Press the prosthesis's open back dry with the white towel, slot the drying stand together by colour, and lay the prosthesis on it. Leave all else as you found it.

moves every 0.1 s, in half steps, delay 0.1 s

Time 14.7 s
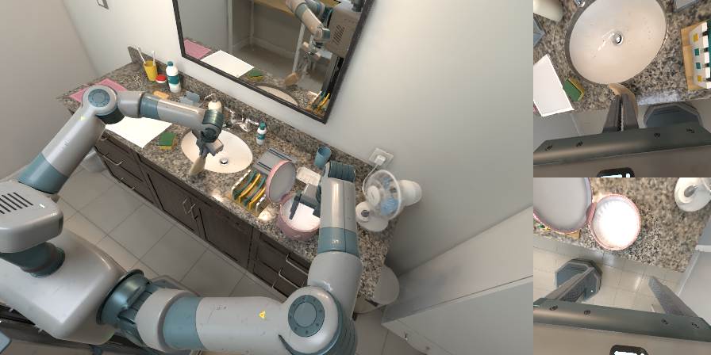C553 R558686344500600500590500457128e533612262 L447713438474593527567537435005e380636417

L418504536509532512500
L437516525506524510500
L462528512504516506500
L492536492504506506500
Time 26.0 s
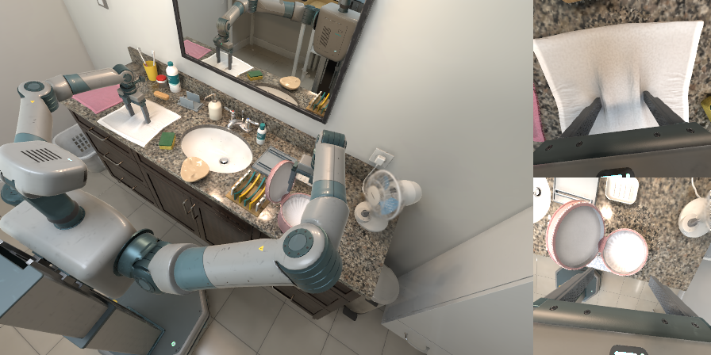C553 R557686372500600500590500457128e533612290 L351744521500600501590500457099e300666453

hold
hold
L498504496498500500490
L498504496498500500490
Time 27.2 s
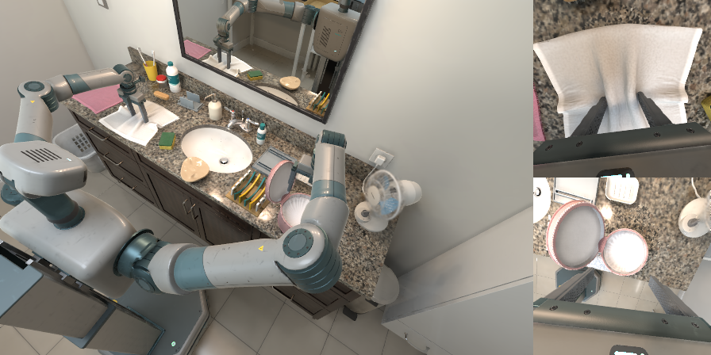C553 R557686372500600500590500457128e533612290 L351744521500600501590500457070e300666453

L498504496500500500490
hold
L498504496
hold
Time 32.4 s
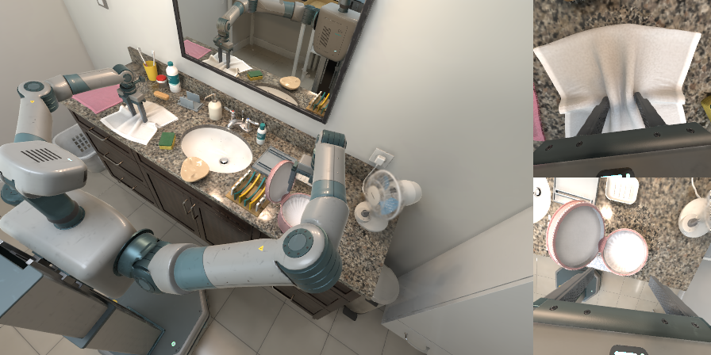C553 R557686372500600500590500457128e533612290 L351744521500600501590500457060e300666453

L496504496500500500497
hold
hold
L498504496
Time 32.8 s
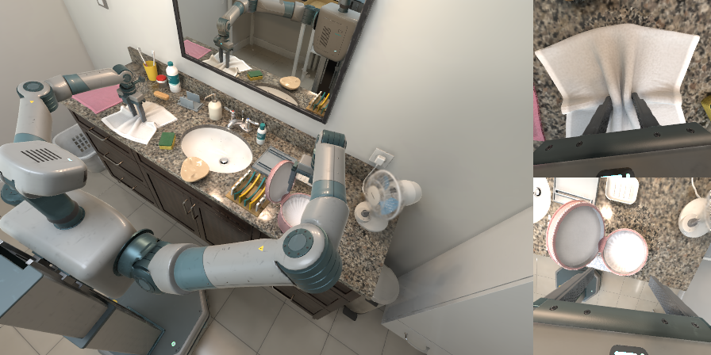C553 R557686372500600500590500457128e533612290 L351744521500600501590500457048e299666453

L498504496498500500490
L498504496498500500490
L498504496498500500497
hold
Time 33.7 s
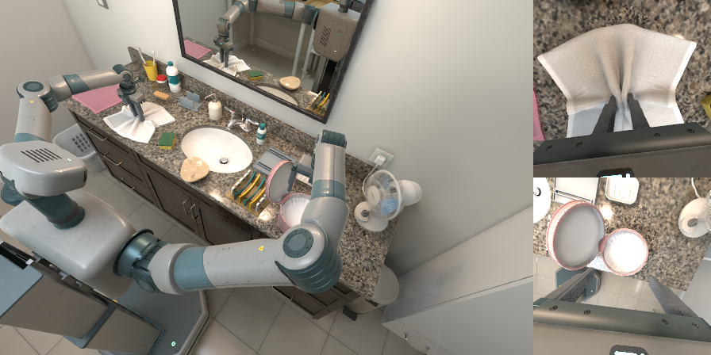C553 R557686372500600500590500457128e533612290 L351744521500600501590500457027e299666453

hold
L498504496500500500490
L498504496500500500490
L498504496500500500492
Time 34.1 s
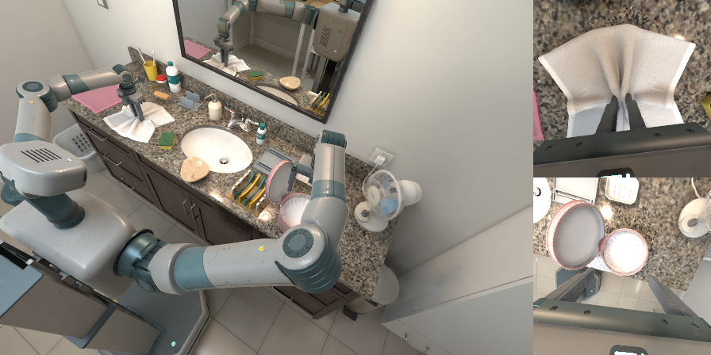C553 R557686372500600500590500457128e533612290 L351744520500600501590500457020e299666453

hold
hold
L498504496498500500491
L498504496498500500491
L498506496498500500492
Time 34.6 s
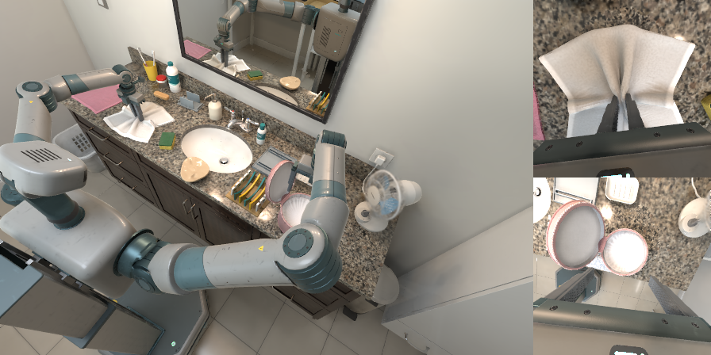C553 R557686372500600500590500457128e533612290 L351744520500600501590500457017e299666453

L498504494498500500492
L498504494500500500492
hold
L496502494
L496488494
L498470496
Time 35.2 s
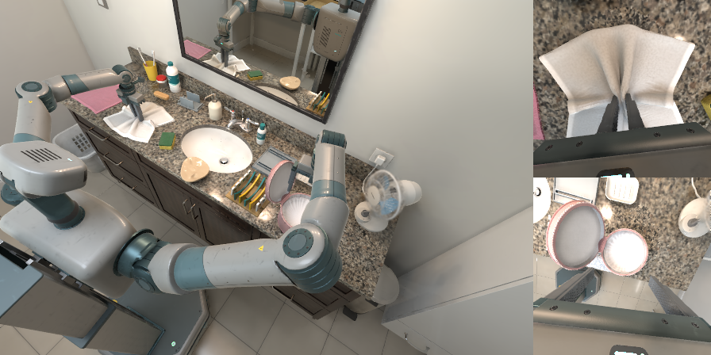C553 R557686372500600500590500457128e533612290 L351744520500600501590500457017e298666452

L500444496
L502422496e510466502
L504396494e510452498
L506380492
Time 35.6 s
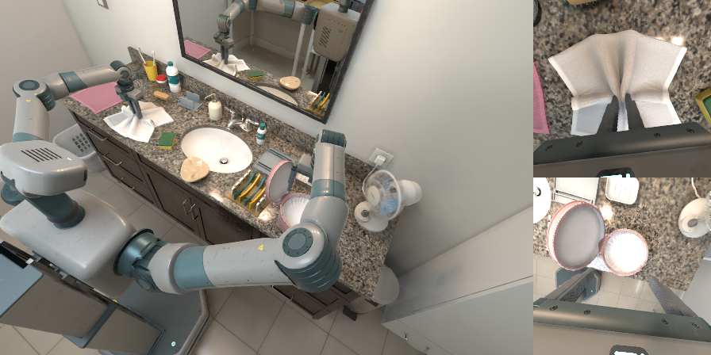C553 R557686372500600500590500457128e533612290 L351734520500600501590500457017e298661452

L508366490
L509360488
L511358485e526438497
L515358481e530436497
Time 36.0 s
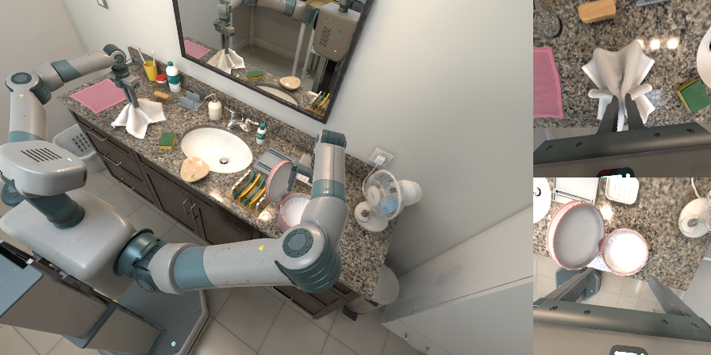C553 R557686372500600500590500457128e533612290 L352715518500600501590500457017e299653450

L527364471e532434495
L540372458
L555388443
L571406431
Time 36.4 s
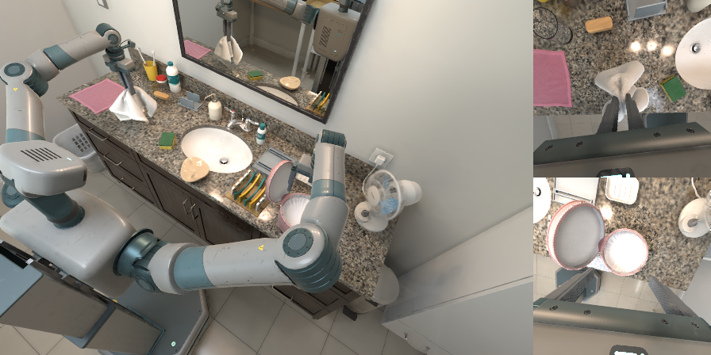C553 R557686372500600500590500457128e533612290 L358691513500600501590500457017e303642449

L584434418
L594456410e532466499
L600478403498502500500e532472501
L602492403e536476502
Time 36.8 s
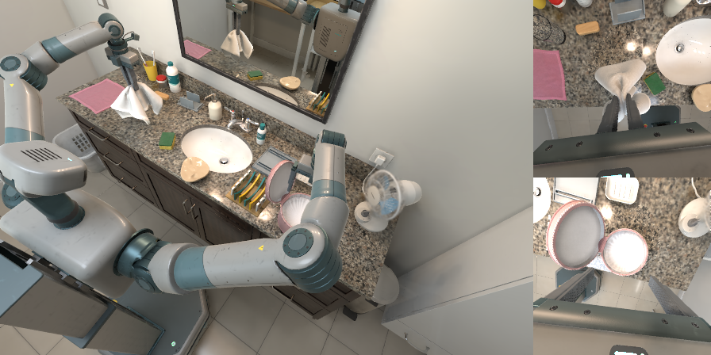C553 R557686372500600500590500457128e533612290 L370683501500600502590501457017e307636448

L602502401e540482506
L602506401e544484506
L600508401498500498500e548484508
L602508401e556482507
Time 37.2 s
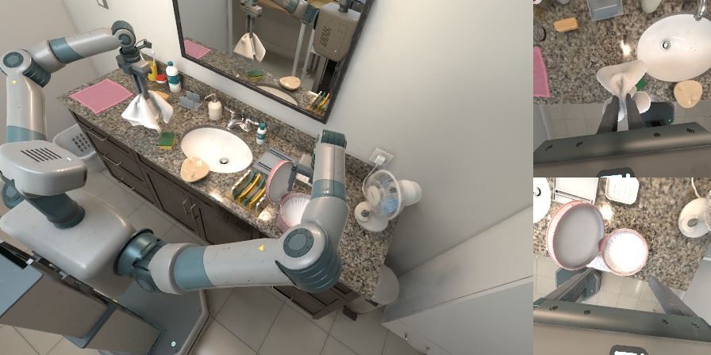C553 R557686372500600500590500457128e533612290 L389684484499600501590501457017e313633448

L600508401e562480507
L598508405e566480505
L580506420
L561504439
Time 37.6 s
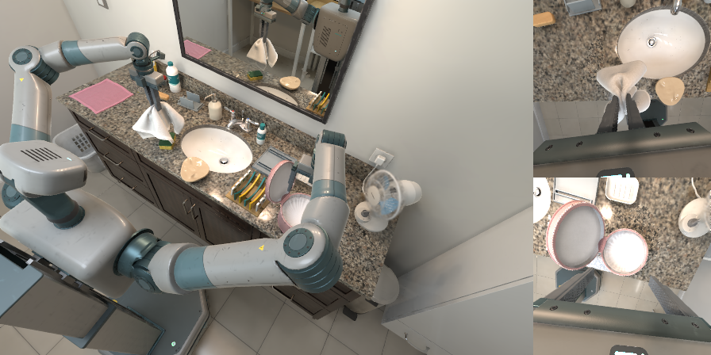C553 R558686372500600500590500457128e533612290 L405685469499600501590501457017e323629449

L534502462
L515500481
hold
hold
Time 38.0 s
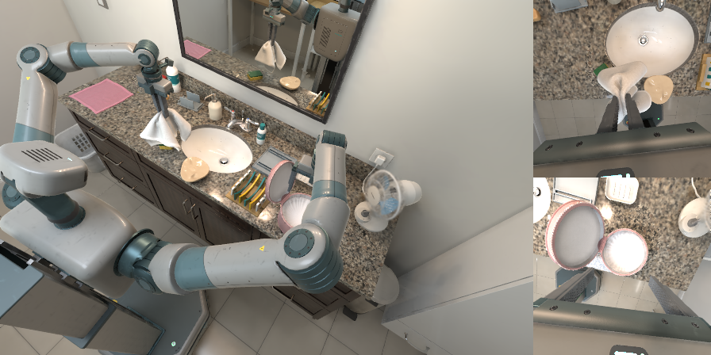C553 R558686372500600500590500457128e533612290 L410686464500600501590500457017e326629449

hold
hold
L498498498
hold
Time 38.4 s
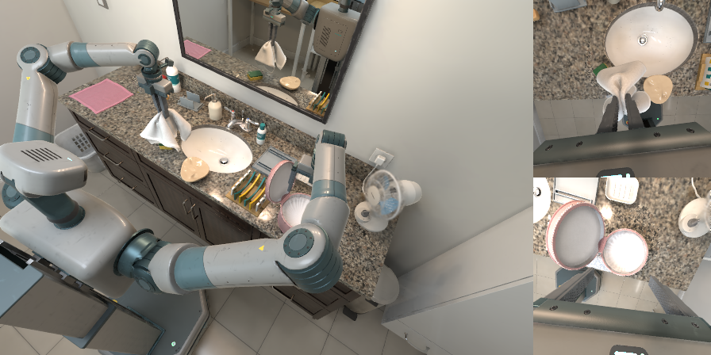C553 R558686372500600500590500457128e533612290 L410686464500600500590500457017e326629449

L496498498
hold
hold
hold
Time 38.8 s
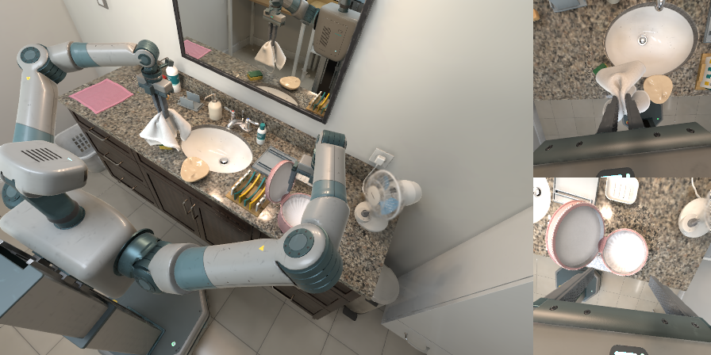C553 R558686372500600500590500457128e533612290 L410686464500600500590500457017e326629449

hold
hold
hold
hold
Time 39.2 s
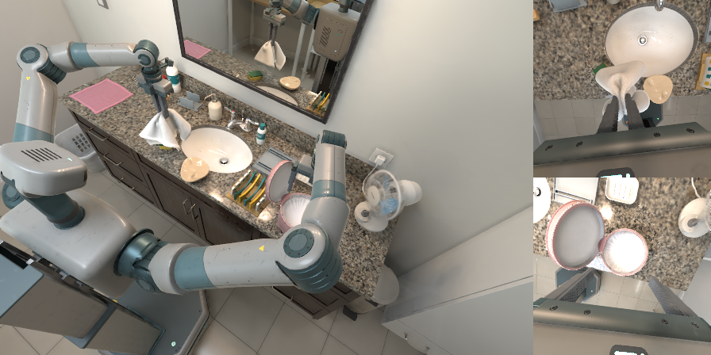C553 R558686372500600500590500457128e533612290 L410686464500600500590500457017e326629449

hold
hold
hold
hold
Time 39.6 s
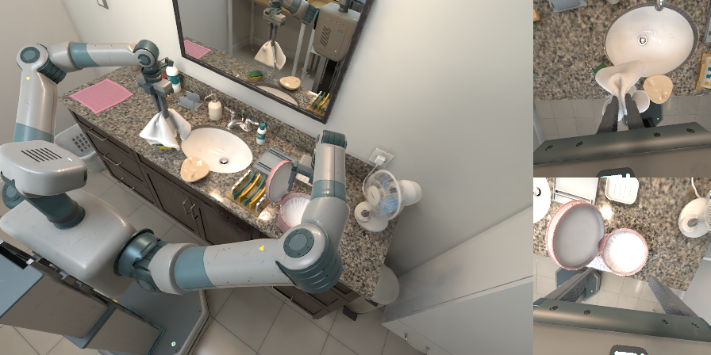C553 R558686372500600500590500457128e533612290 L410686464500600500590500457017e326629449

hold
hold
hold
hold
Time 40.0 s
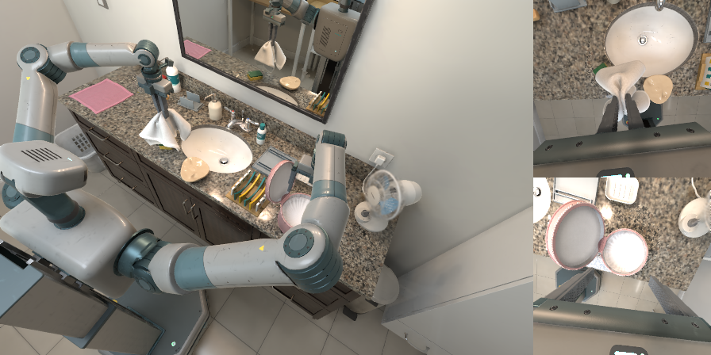C553 R558686372500600500590500457128e533612290 L410686464500600500590500457017e326629449

hold
hold
hold
hold
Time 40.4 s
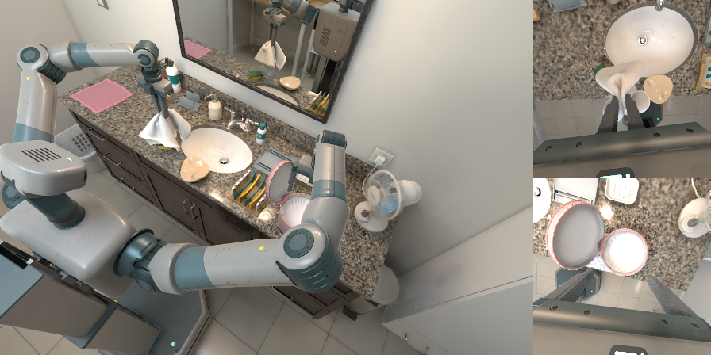C553 R558686372500600500590500457128e533612290 L410686464500600500590500457017e326629449

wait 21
L511498485
L529498469
L555498441
L578498418e574478495
L594498404e590472490
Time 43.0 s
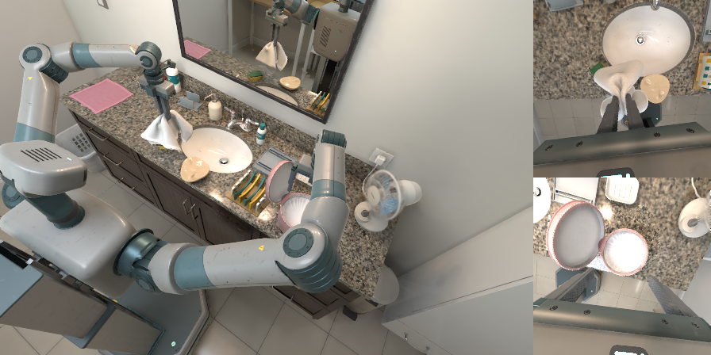C553 R557686372500600500590500457128e533612290 L417686457500600501590501457017e333627449

L599500397e599470485
L597512397
L592530404
L571560425
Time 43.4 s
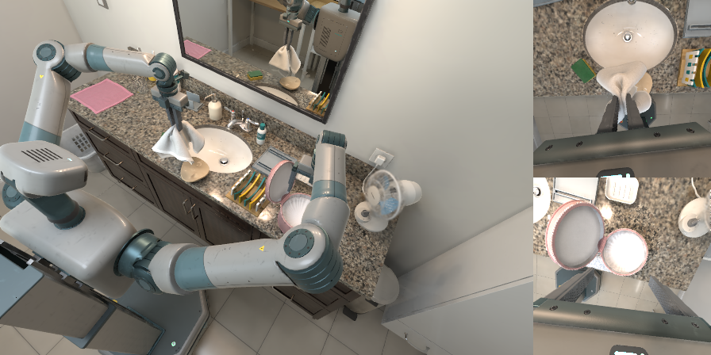C553 R558686371500600500590500457128e533612290 L431687443499600501590501457017e348623446

L548590450
L525614473e537548520
L509624488e525556525
L500628494e519560527
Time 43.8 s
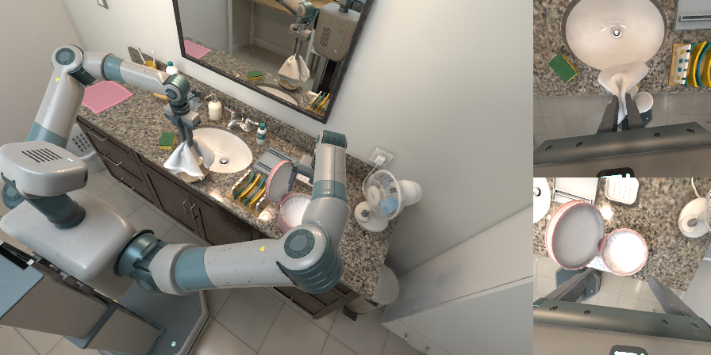C553 R558686372500600500590500457128e533612290 L440704435500600501590501457017e356629449

L498626496e517564527
L496616498e517560523
L498604498
L496584498
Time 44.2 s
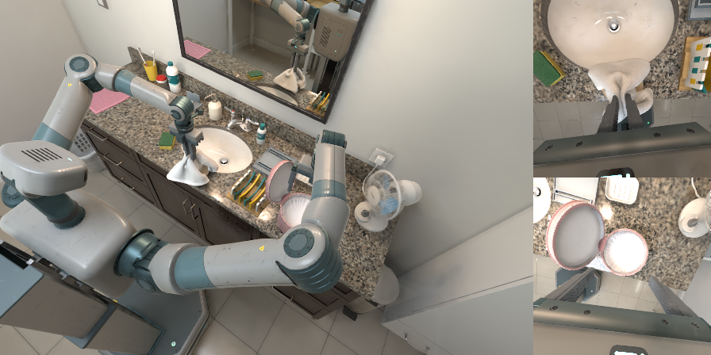C553 R558686372500600500590500457128e533612290 L440721435500600501590501457017e358638453

L496568498
L496554498
L498546498
L498532498
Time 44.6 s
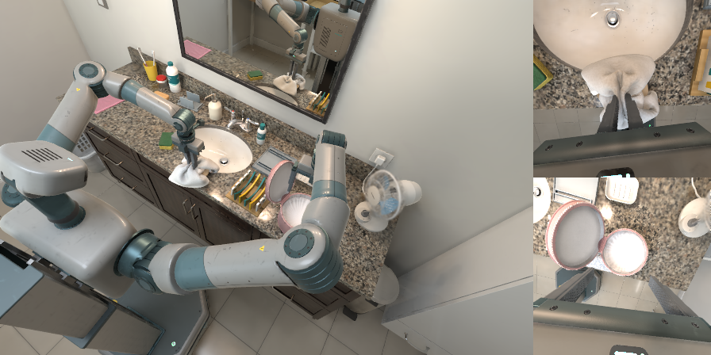C553 R558686371500600500590500457128e533612290 L440733435500600501590500457017e360643454

hold
hold
hold
hold
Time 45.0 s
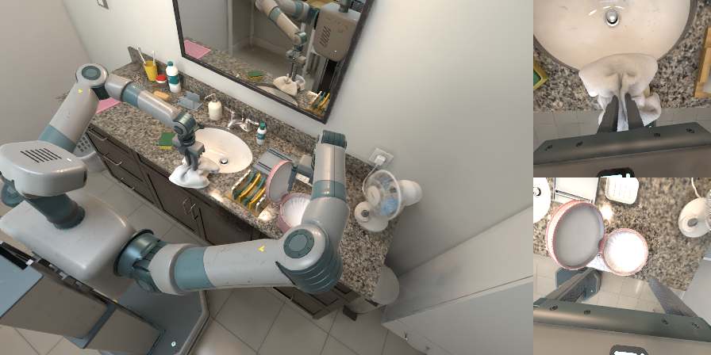C553 R558686371500600500590500457128e533612290 L440735434500600501590500457017e360644455

hold
hold
hold
hold
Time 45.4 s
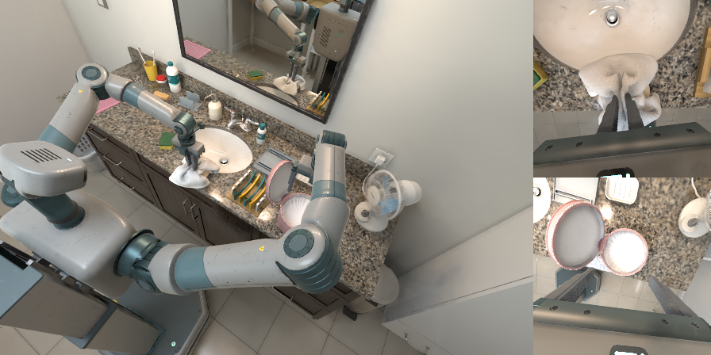C553 R558686371500600500590500457128e533612290 L440735434500600501590500457017e360644455

hold
hold
hold
L496508500
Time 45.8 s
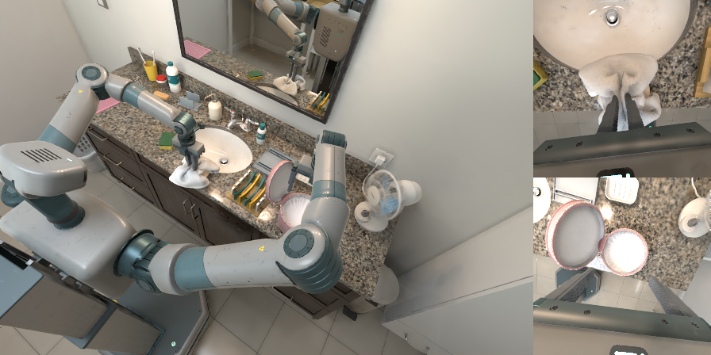C553 R558686371500600500590500457128e533612290 L440735434500600501590500457017e360644455

hold
L496510500
hold
hold
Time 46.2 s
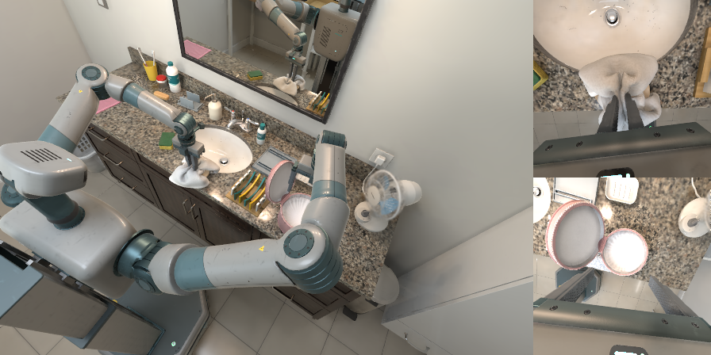C553 R558686371500600500590500457128e533612290 L440735435500600501590500457017e360645455

hold
hold
L498510498
hold
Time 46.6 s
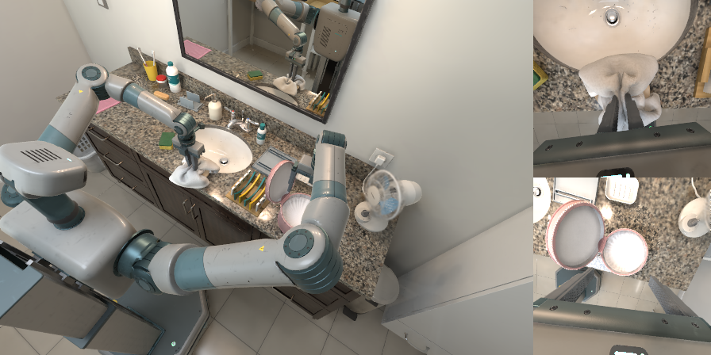C553 R558686371500600500590500457128e533612290 L440735435500600501590500457017e360645455

hold
hold
L496510500
hold
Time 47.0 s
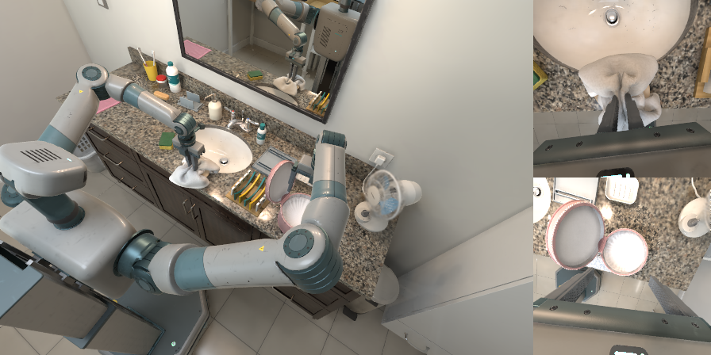C553 R558686371500600500590500457128e533612290 L440735434500600501590500457017e360645455

hold
hold
hold
hold
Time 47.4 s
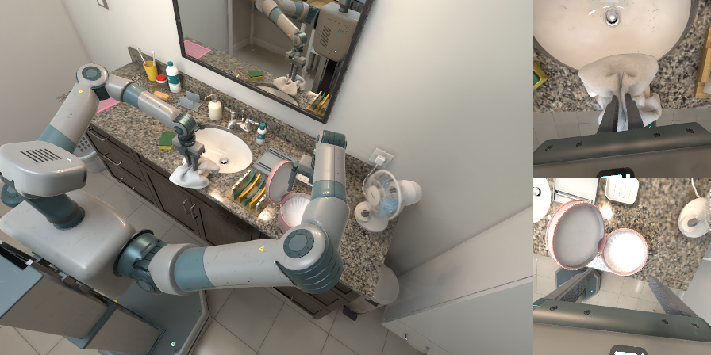C553 R558686371500600500590500457128e533612290 L440735435500600501590500457017e360645455

hold
hold
hold
L496510498
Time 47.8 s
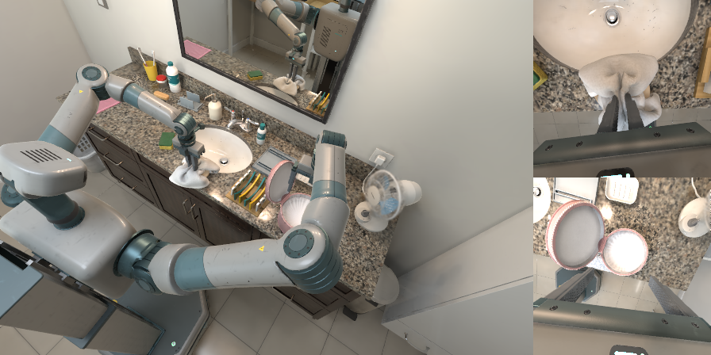C553 R558686371500600500590500457128e533612290 L440735435500600501590500457017e360645455

hold
hold
hold
hold
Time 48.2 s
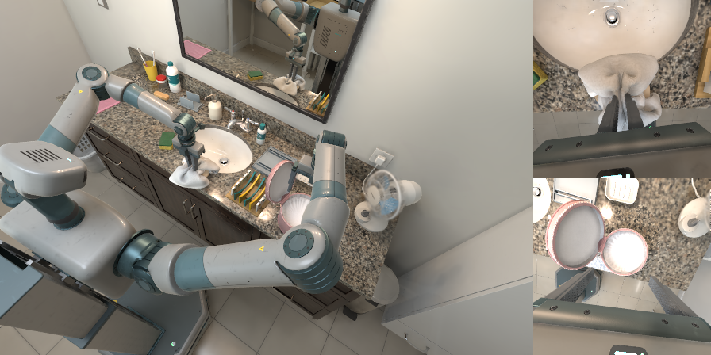C553 R558686371500600500590500457128e533612290 L440735434500600501590500457017e360645455

hold
hold
L498510500
hold
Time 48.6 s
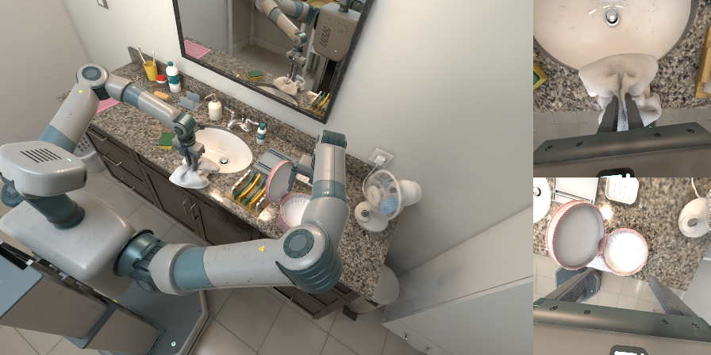C553 R558686371500600500590500457128e533612290 L440735434500600501590500457017e360645455

hold
hold
hold
hold
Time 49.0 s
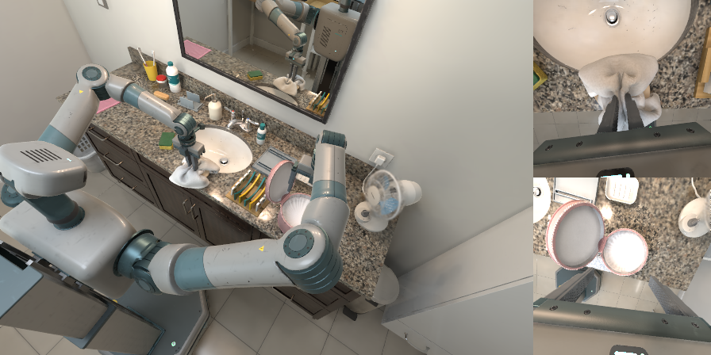C553 R558686371500600500590500457128e533612290 L440735435500600501590500457017e360645455

hold
hold
hold
hold
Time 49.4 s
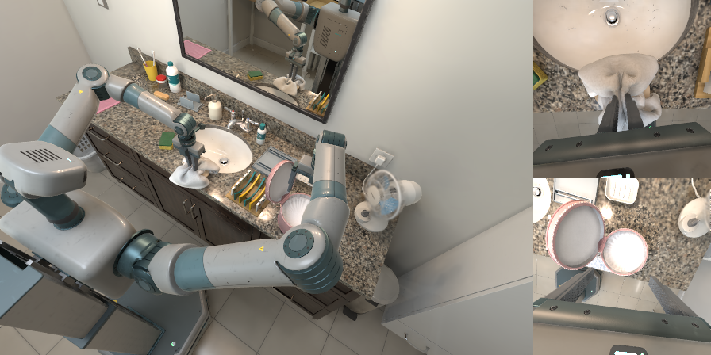C553 R558686371500600500590500457128e533612290 L440735435500600501590500457017e360645455

L496486500
L496470500
L496456500
L496450500
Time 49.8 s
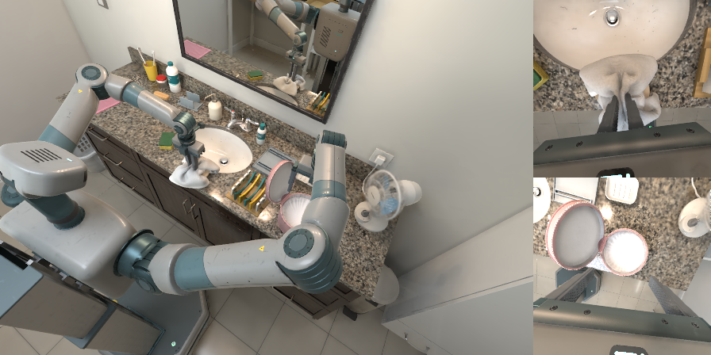C553 R558686372500600500590500457128e533612290 L440732435500600501590500457017e360643454

L496458500
L498476500
L498500498
L498520500
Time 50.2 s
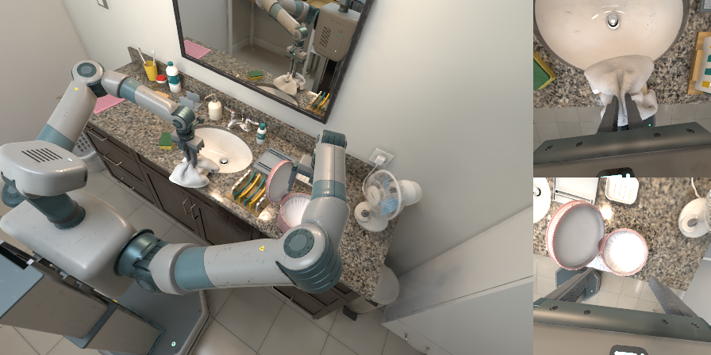C553 R558686371500600500590500457128e533612290 L440727435500600501590500457017e359641454

L498534500
L498542498
L496542498e510522506
L496540498
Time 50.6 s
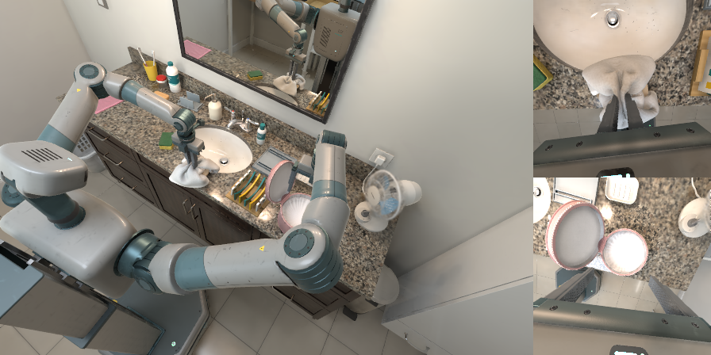C553 R558686372500600500590500457128e533612290 L440733435500600501590500457017e360644455

L496528498
hold
hold
hold
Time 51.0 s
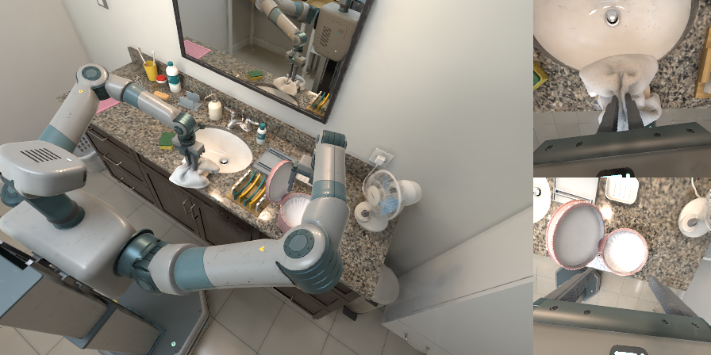C553 R557686371500600500590500457128e533612290 L440735435500600501590500457017e360645455

hold
hold
hold
hold
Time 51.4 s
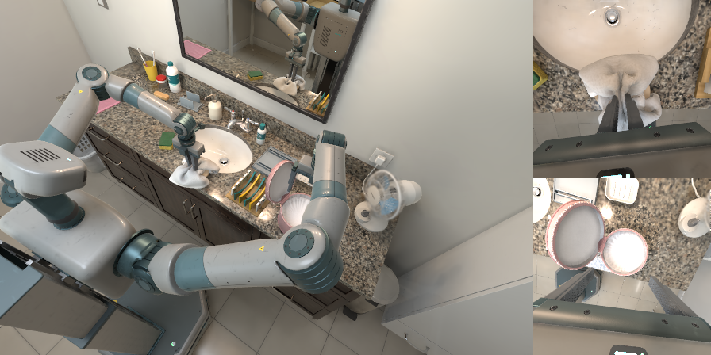C553 R558686371500600500590500457128e533612290 L440735435500600501590500457017e360645455

hold
hold
hold
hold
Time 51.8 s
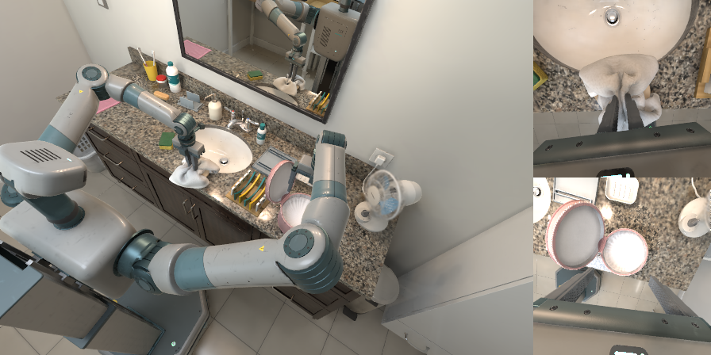C553 R558686371500600500590500457128e533612290 L440735435500600501590500457017e360645455

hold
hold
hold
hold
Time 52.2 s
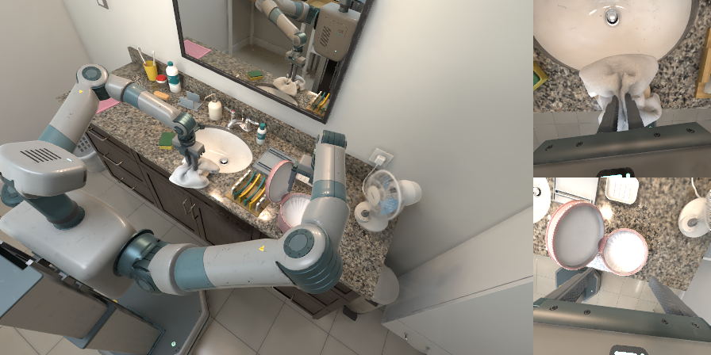C553 R558686371500600500590500457128e533612290 L440735435500600501590500457017e360645455

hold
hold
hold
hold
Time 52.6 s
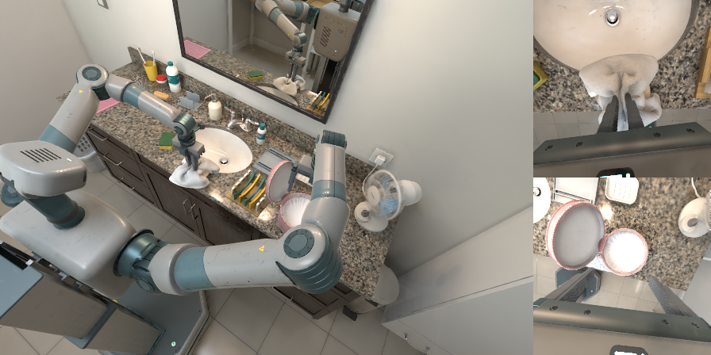C553 R558686371500600500590500457128e533612290 L440735435500600501590500457017e360645455

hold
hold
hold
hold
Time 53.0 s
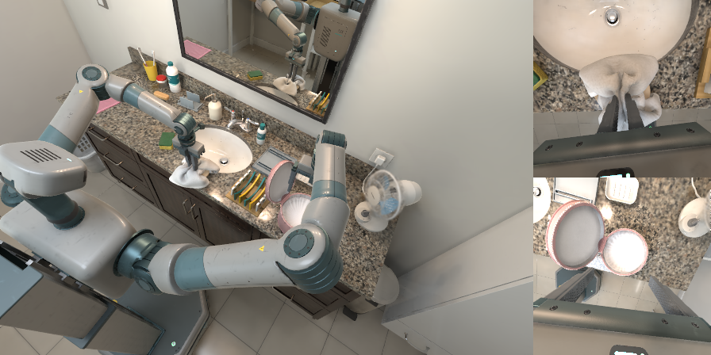C553 R558686371500600500590500457128e533612290 L440735435500600501590500457017e360645455

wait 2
L498502500
L498490500
L498474500
L498460498
L498456498
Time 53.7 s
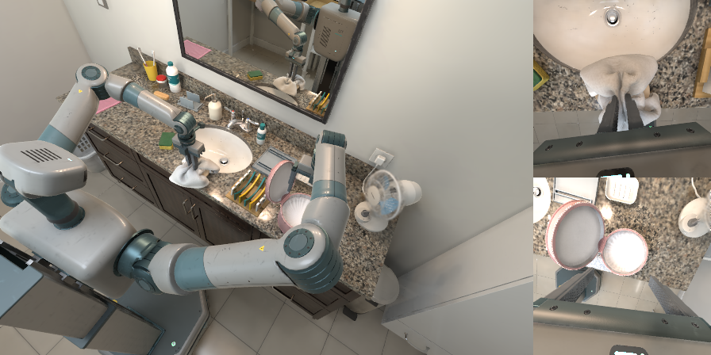C553 R558686372500600500590500457128e533612290 L440732435500600501590500457017e360644454

L496460498
L496472498
hold
L498504500
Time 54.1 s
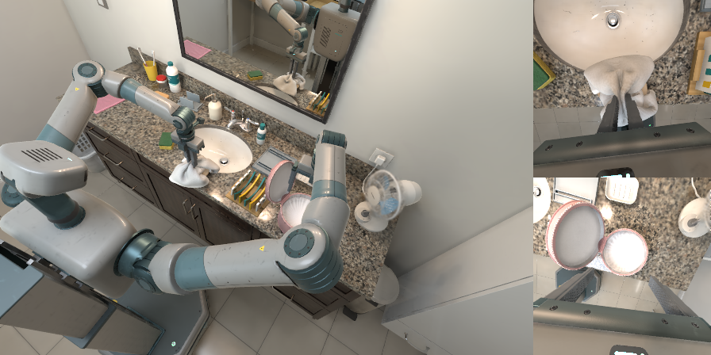C553 R558686372500600500590500457128e533612290 L440727435500600501590500457017e359641454

L498520500
L498534500
L498542498e510522506
L498544498
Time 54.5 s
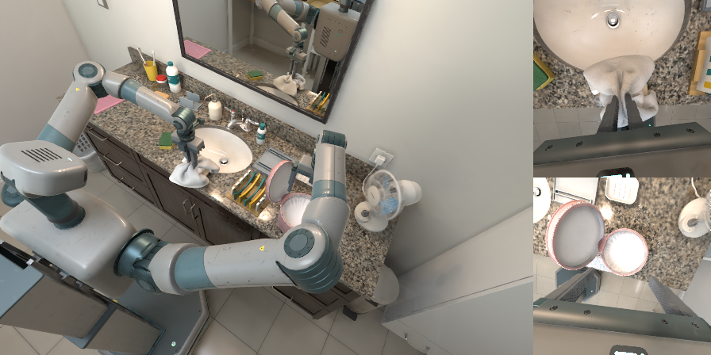C553 R558686372500600500590500457128e533612290 L440732435500600500590500457017e359643454

L498540498
L496530498
hold
hold
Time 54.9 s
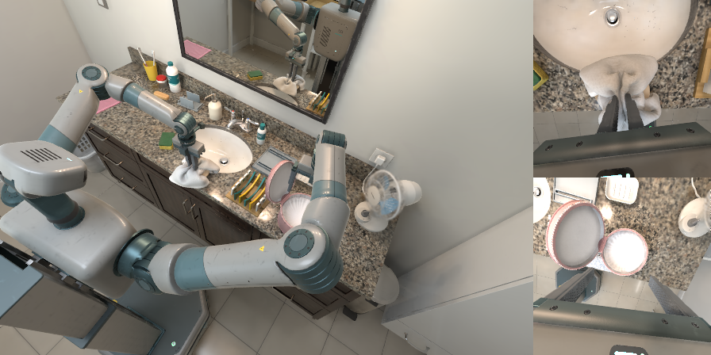C553 R557686371500600500590500457128e533612290 L440735435500600501590500457017e360645455

hold
hold
hold
hold
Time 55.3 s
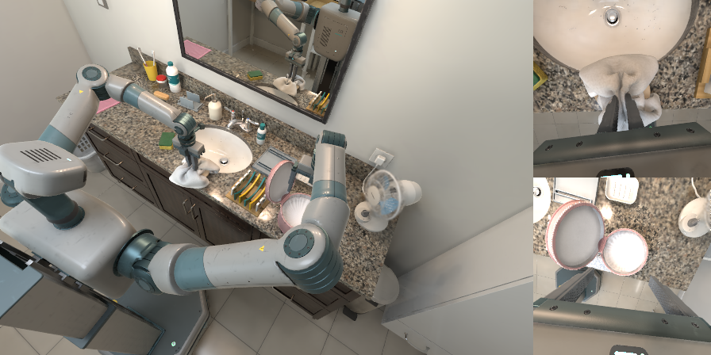C553 R558686371500600500590500457128e533612290 L440736435500600501590500457017e360645455

hold
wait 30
L498492498
L498472500
L498444500
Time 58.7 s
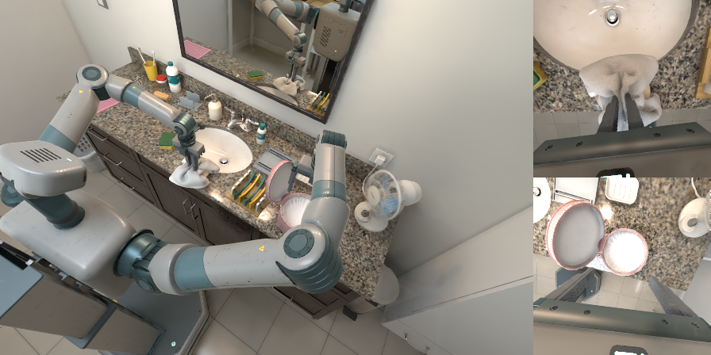C553 R558686372500600500590500457128e533612290 L440735435500600501590500457017e360644455

L498422500
L496392498e487444481
L496370498e487432475
L498356498e487428471
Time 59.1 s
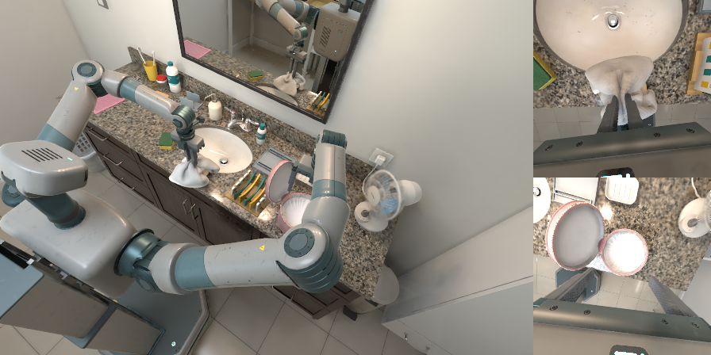C553 R558686372500600500590500457128e533612290 L440722435500600501590500457017e357637452

L496350500e489432470
L490350506e485436471
L481356517e477442473
L456380538e455460484
